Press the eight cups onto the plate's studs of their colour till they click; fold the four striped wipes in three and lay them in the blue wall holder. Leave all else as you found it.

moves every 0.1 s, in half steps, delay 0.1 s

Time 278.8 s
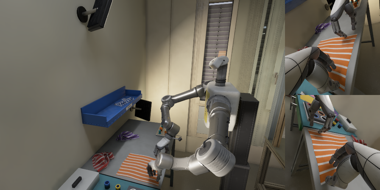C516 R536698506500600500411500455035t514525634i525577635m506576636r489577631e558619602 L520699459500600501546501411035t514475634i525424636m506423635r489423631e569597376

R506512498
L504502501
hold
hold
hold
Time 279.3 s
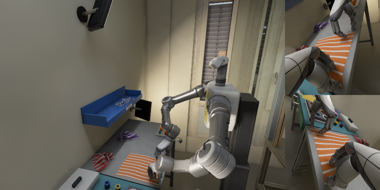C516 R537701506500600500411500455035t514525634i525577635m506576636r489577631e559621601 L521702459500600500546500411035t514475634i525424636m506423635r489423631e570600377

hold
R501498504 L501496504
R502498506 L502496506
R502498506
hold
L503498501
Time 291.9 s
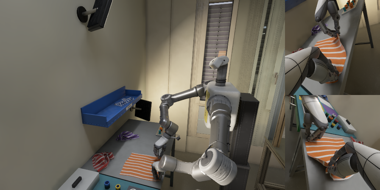C516 R532695506500600501411500455000t519550634i524566634m507559636r489558632e556615600 L526705465499600503545503411000t517456636i526446636m506446636r489449631e572608377

Rt502518492 Lt502480492i497512495m500505497
Rt502518492 Lt503476490i496515494m500507497
Rt502518492 Lt502477490
Rt502518492 Lt502479490i494513494
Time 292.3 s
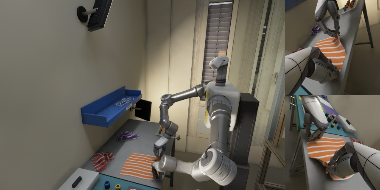C516 R532695506500600501411500455000t519550634i524566634m507559636r489558632e556615600 L526705465500600503545503411000t518452634i528447635m506448635r489449631e573608377

Rt502518492 Lt502479491
Rt502518492 Lt502480491
Rt502518492 L503502501t502480491
Rt502518492 Lt502480492
Rt502518492 Lt502480491
R501500502t502518492 Lt502480491
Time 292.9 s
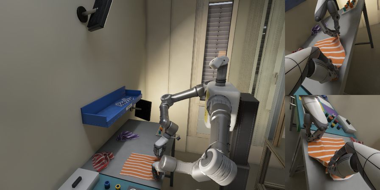C516 R532695506500600501411500455000t519550634i524566634m507559636r489558632e556615600 L526705466499600503545503411000t518450634i528446636m506448634r489449631e573608377

Rt502518492 Lt502481491
Rt502518492 Lt502481491
Rt502518492 Lt502481491
Rt502518492 Lt502481492
Rt502518492 Lt502481492
Rt502518492 Lt502481492
Rt502518492 Lt502481491
Rt502518492 Lt502481491
R503496501t502518492 L503500501t502481491
R501492504t502518492 L498490501498500501500t502481492
R502484506498500501500t502518492 L492478501t502481492
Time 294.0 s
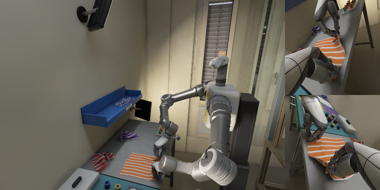C516 R532695506500600501411500455000t519550634i524566634m507559636r489558632e556615600 L526705466500600503545503411000t518450634i528446636m506449634r489449631e573608377

R501478508t502518492 L487462498498498501500t502481492
R501474510498502501500t502518492 L483452499496496499500t502481492
R499472511t502518492 L481448500t502481492
R497472511500502500500t502518492e499488511 L478448499498498501500t502481492
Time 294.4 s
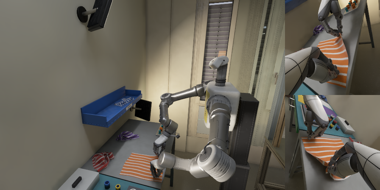C516 R532691507500600500410499456000t519550634i524566634m507559636r489558632e556613602 L523699465500600501547501412000t519450634i528446636m506449634r489449631e570603377

R495472510500504500500t502518492 L477450499498496501500t499504501i497500500m500497501r500496500
R495474510t502518492 L477452501
R496476512500502500500t502518492 L479456501500496500500
R497480509500502500500t502518492 L481462500t500501500
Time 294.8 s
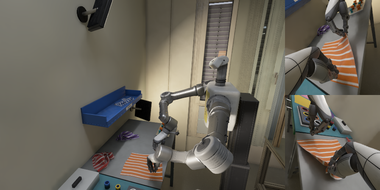C516 R530686509500600499409499458000t519550634i524566634m507559636r489558632e555610605 L518689465500600499549500413000t518452634i526444636m506447635r489446631e567594377

R498484507500502500500t502518492 L485472501500498500500i499502499m500498501
R500488506t502518492 L492480501
Rt502518492 L498490501
R503496501t502518492 Lt500500499
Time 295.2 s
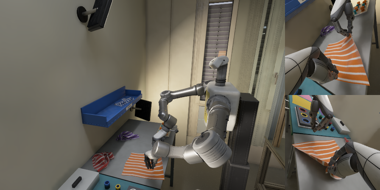C516 R529682511500600499409500459000t519550634i524566634m507559636r489558632e555608606 L515683464500600500550500413000t518453634i526443636m506447635r489445631e565588377

Rt502518492
Rt502518492
Rt502518492 Lt500498499i499503499m500499500
Rt502518492 L503498501501498502500t500498499m500498500
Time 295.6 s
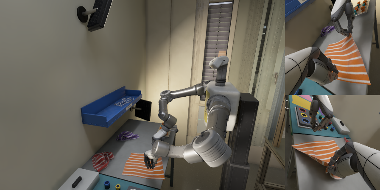C516 R529682511500600500409500459000t519550634i524566634m507559636r489558632e555607606 L514683464500600500550500413000t518453633i526443636m506447635r489445631e565588377

Rt502518492 L509500503506494504500t499506500i500496500m500492501r500493501
Rt502518492 L518502503509490508500t497517501i500486501m500486502r500484501
Rt502518492 L528504501515486512500t496523501i502479501m500476503r500479500
Rt502518492 L534506501520484515500t497518500i500483499m500484500r500486499
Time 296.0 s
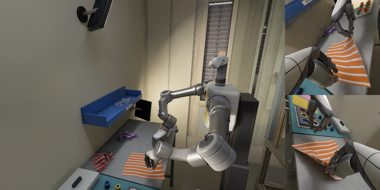C516 R529682511500600499409500459000t519550634i524566634m507559636r489558632e555607606 L516683465496600504554505416012t516464634i526435637m506436636r489433632e569591376

Rt502518492 L537508503522482516500i499491499m500490499r500492499
Rt502518492 L537508503522480516500r500497500
Rt502518492 L537510503520478516500
Rt502518492 L534510501521478518500t500499501i500501500
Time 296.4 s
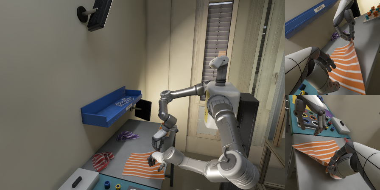C516 R529682511500600500409500459000t519550634i524566634m507559636r489558632e555607606 L522685466484597517563524426039t514477634i525422636m506422635r489422631e588607372

Rt502518492 L533512504519480519500
Rt502518492 L534516506517480520500t500499500
Rt502518492 L533522510517478520500
Rt502518492 L534528514515478520500
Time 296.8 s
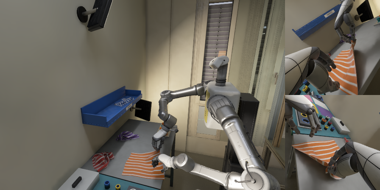C516 R529682511500600500409500459000t519550634i524566634m507559636r489558632e555607606 L528687467469591526569541440037t514476634i525423636m506422635r489422631e616628377

Rt502518492 L535528516516480522500
Rt502518492 L533528516516480522500
Rt502518492 L532530515513478521500
Rt502518492 L528532514513480519500
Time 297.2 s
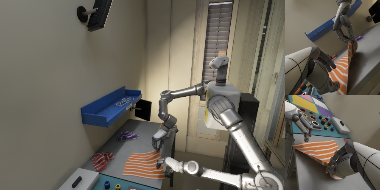C516 R529682511500600500409500459000t519550634i524566634m507559636r489558632e555607606 L534693470451582530569557456037t514476634i525423636m506422635r489422631e646648398

Rt502518492 L516534511508488512500
Rt502518492 L501534510504494505500
Rt502518492 L490528508
Rt502518492 L484516508
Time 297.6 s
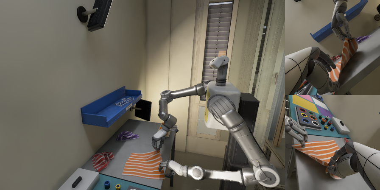C516 R529682511500600499409500459000t519550634i524566634m507559636r489558632e555607606 L535700472443577530568564464037t514476634i525423636m506422635r489422631e660657421

Rt502518492 L482504510
Rt502518492 L484498509
Rt502518492 L490494508
Rt502518492 L493496504
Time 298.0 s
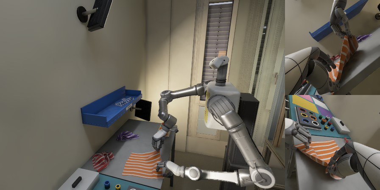C516 R529682511500600500409500459000t519550634i524566634m507559636r489558632e555607606 L531701474443577530568564464037t514476634i525423636m506422635r489422631e656660423

Rt502518492
Rt502518492 L501498502
Rt502518492
Rt502518492
Rt502518492
Rt502518492
Rt502518492 Lt500499500i500504499m500502500r500502500
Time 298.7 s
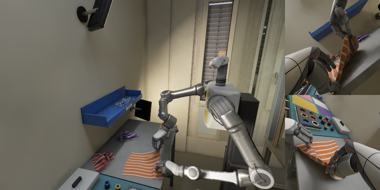C516 R529682511500600500409500459000t519550634i524566634m507559636r489558632e555607606 L531701474443577530568564464037t514476634i525423636m506422635r489422631e655660422

Rt502518492 L501498502496500495500t501496500i500507499m500505500r500505500
Rt502518492 L501500502494500487500r500505500
Rt502518492 L498502501489500480500t501496500i500504500m500505500r500505500
Rt502518492 L496502501487500475500t501497500i500502500m500505500r500505500e430476411
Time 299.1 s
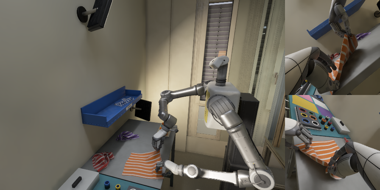C516 R529682511500600500409500459000t519550634i524566634m507559636r489558632e555607606 L531701474448581527572559462028t515473634i525429635m506427635r489427631e653660419

Rt502518492 L496502501485500473500t501497500r500503500
Rt502518492 L497502503485500473500t501497500
Rt502518492 L497502505485500473500i499502500r500503500
Rt502518492 L496500506487498473500t501491498i499506499m500503499r500506500
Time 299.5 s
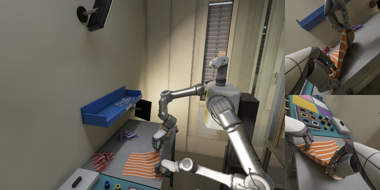C516 R529682510500600500409500459000t519550634i524566634m507559636r489558632e555607606 L530703474464592519581540458022t515469634i525431635m506431635r489430631e638655402

Rt502518492 L496500506487498473500t500499500i500500501m501500500r500499500
Rt502518492 L496502506485498473500t500495499i500501500m500502500r500501500
Rt502518492 L495502504485498475500t499503501i500497500m500498500r500497500
Rt502518492 L495500504489498478500i500498500
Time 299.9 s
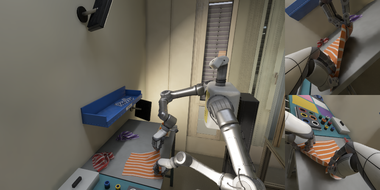C516 R529682511500600500409500459000t519550634i524566634m507559636r489558632e555607606 L529704474482598509588520456015t516464633i525433635m506433635r489433631e620651393

Rt502518492 L497498503492500484500r500498500
Rt502518492 L499498504494500489500
Rt502518492 L501498502e472494497
Rt502518492 Le484496497
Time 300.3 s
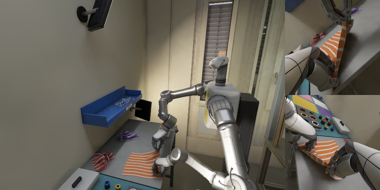C516 R529682511500600500409500459000t519550634i524566634m507559636r489558632e555607606 L529705474493600504589508456020t516467634i525431635m506431635r489431631e609649392

Rt502518492 L503498501499500498500
Rt502518492
Rt502518492 L503498501500500500500
Rt502518492
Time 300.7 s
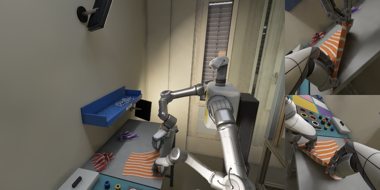C516 R529682511500600500409500459000t519550634i524566634m507559636r489558632e555608606 L529705474494600503590507456020t516467634i525431635m506431635r489431631e607649391

Rt502518492
Rt502518492
Rt502518492 Lr500501500
Rt502518492 Lt500497500i500503500m500503500r500504500
Rt502518492 Lt501496500i500505500m500504500r500505500
Rt502518492 L503500501m500504500r500505500
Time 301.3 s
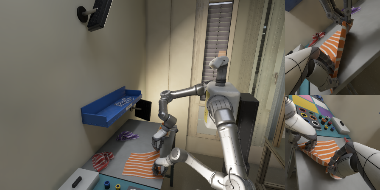C516 R529682511500600500409500459000t519550634i524566634m507559636r489558632e555608606 L529705474494600503590507456019t516467634i525431635m506431635r489432631e607649391

Rt502518492 Lt501496500i500505500m500504500r500505500
Rt502518492 Li500505500m500504500r500505500
Rt502518492 Lt500497500i500505500m500504500r500506500
Rt502518492 L501500502t501497500i500505500m500504500r500506500
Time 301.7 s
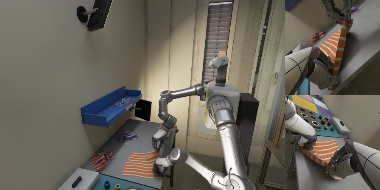C516 R529682511500600500409500459000t519550634i524566634m507559636r489558632e555608606 L529705474494600503590507456008t517462634i525438636m506437635r489439632e607649391

Rt502518492 Lt501497500i500505500m500504500r500506500
Rt502518492 Lt501496500i500506499m500504500r500506500
Rt502518492 Li500506499m500505500
Rt502518492 Lt501495500i500506499m500505500
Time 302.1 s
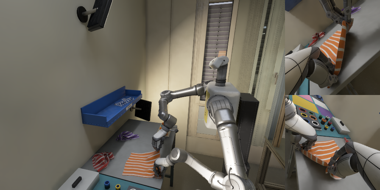C516 R529682511500600500409500459000t519550634i524566634m507559636r489558632e555608606 L529705475494600503590507456001t517459634i525443636m506441635r489446632e607649391

Rt502518492 L503500501t501494500m500506500
Rt502518492 Lt501497499i499502499m500502499
Rt502518492 Lt502487496i497508497m500505497
Rt502518492 Lt503478492i496513495m499507496
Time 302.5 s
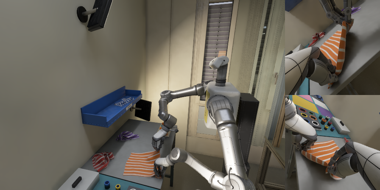C516 R529682511500600500409500459000t519550634i524566634m507559636r489558632e555608606 L529705475493600503590507456000t517460636i526445636m507445637r489449632e607649391

Rt502518492 Lt503473490i496515494m499509496
Rt502518492 Lt503474490
Rt502518492 Lt503474490
Rt502518492 Lt503474490
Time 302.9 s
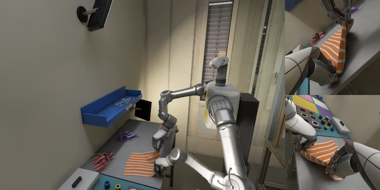C516 R529682511500600500409500459000t519550634i524566634m507559636r489558632e555608606 L529705475494600503590507456000t517459635i526447635m506446636r489449632e607649391

Rt502518492 Lt503474490
Rt502518492 Lt503474490
Rt502518492 Lt503474490
Rt502518492 Lt503474490
Rt502518492 Lt503474490
Rt502518492 Lt503474490
Rt502518492 Lt503474490
Rt502518492 Lt503474490i495514494
Rt502518492 Lt503474489
Rt502518492 L504500499t503474489
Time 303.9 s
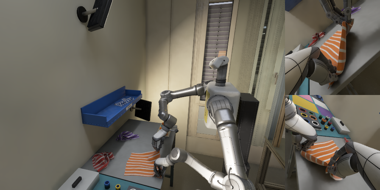C516 R529682511500600500409500459000t519550634i524566635m507559636r489558632e555608606 L529705475494600503590507456000t517458635i527447635m506446636r489449632e607649391

Rt502518492 Lt503474489
Rt502518492 Lt503475490
Rt502518492 Lt503475490
R503498503500502500500t502518492 L497492499t503475490
